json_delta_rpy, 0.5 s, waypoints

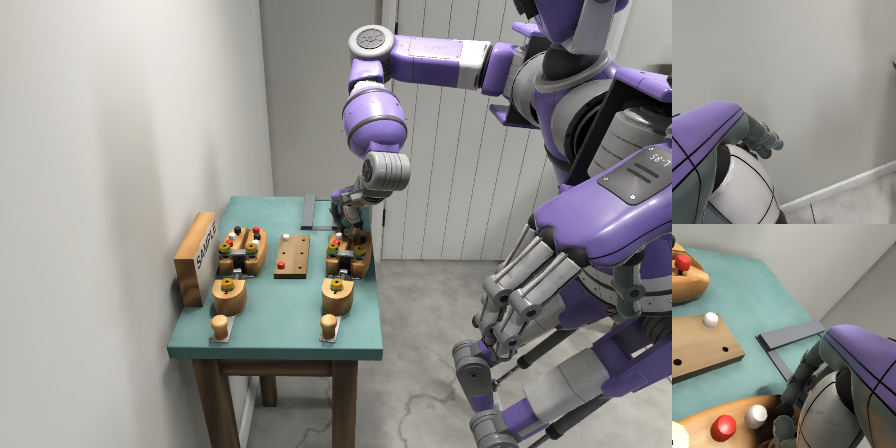R 427 -132 37, 2 -6 -100, 50 -86 6, 4, tips 17 33 106, 19 59 109, 6 45 63, -10 43 56. L 269 441 332, 0 0 -100, -98 -18 0, 96, tips 15 12 123, 21 -106 124, 4 -106 125, -13 -107 122. Base. Camera 438 709 573, 1 -85 -52, -100 -1 0

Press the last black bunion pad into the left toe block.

{"right": {"position": {"x": -0.1, "y": -0.1, "z": -0.1}, "grip": 0.15, "thumb": {"thumb_x": 0.0, "thumb_y": -6.8, "thumb_z": 0.4}, "index": {"index_x": -1.0, "index_y": 8.1, "index_z": -1.0}, "middle": {"middle_x": 0.0, "middle_y": -1.0, "middle_z": 6.0}, "ring": {"ring_x": 0.0, "ring_y": -1.6, "ring_z": 5.7}}, "left": {"position": {"x": 0.2, "y": -0.2, "z": 0.0}}, "base": {"forward": 0.0, "left": 0.1, "turn_left": 0.0}}
